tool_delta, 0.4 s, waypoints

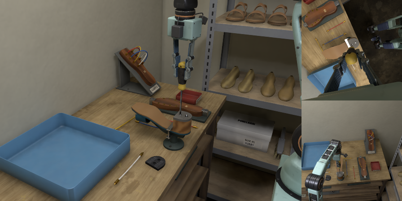R 109 346 904, 1 100 0, 78 0 -63, 31. Base. Camera 657, 0 45 89, 100 0 0

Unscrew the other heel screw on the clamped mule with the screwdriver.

R500499494500500428491
